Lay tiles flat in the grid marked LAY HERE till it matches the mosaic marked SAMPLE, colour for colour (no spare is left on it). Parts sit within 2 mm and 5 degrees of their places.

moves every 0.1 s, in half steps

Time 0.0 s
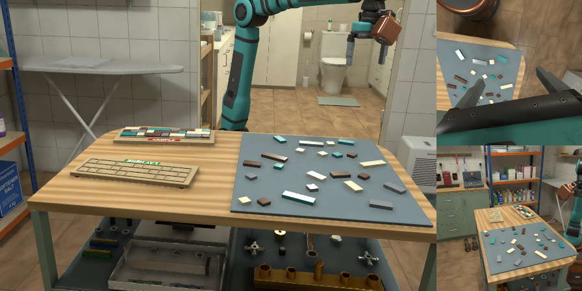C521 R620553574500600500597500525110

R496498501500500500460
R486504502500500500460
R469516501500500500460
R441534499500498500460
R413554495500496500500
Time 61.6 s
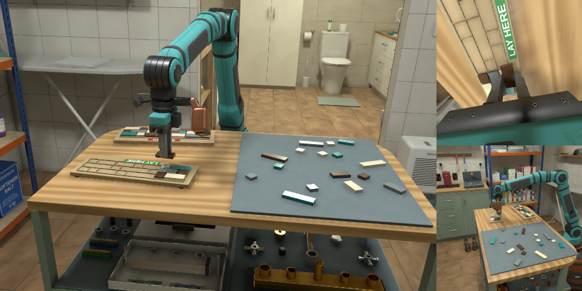C521 R461609509501600500521500598024

R429522493501496502500
R461522497
R485512500
hold
hold
hold
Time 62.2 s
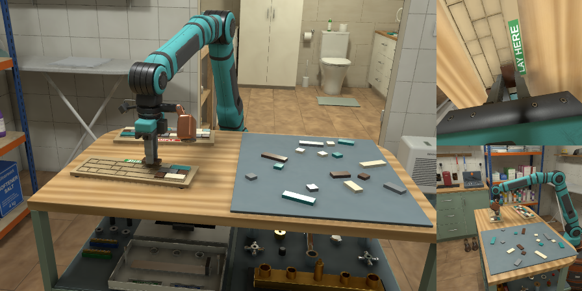C521 R454613508500600500520500598024

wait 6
R503496503
hold
hold
hold
R501504502
R501512502
R501518502
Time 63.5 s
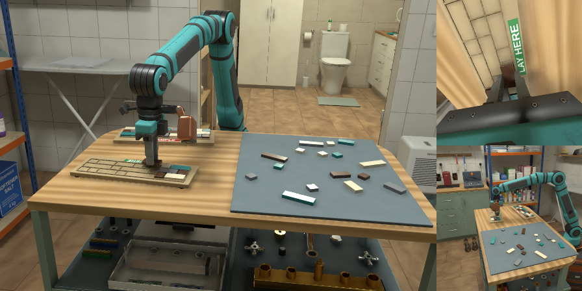C521 R454614508500600500520500598024

R502518501
hold
hold
R501498504
hold
hold
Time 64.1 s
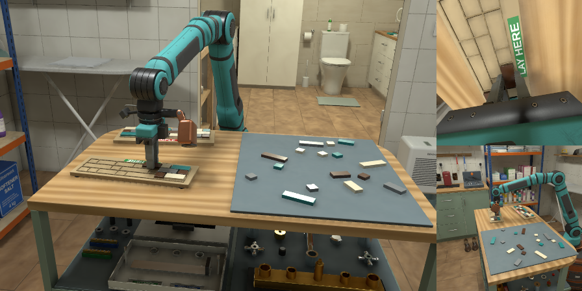C521 R454617508500600500520500598024

R501498502500500500512
hold
hold
hold
R502494501
R505484503
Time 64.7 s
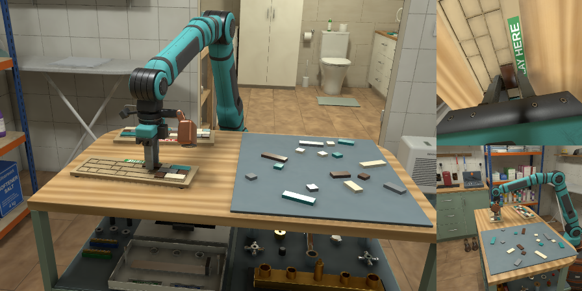C521 R454617508500600500520500598036

R512470505500502500500
R538456516500506500500
R566450526500510500500
R597458535498512501500
R612474539498512501500
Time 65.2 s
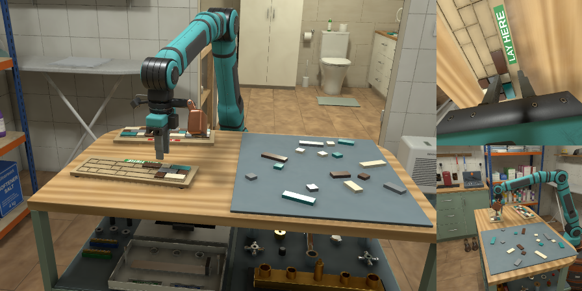C521 R464609511500600500524500597036

R619486541500512500500
R621494540500512500500
R622496542500512500500
R622496542500512500500
R622496542499512498500
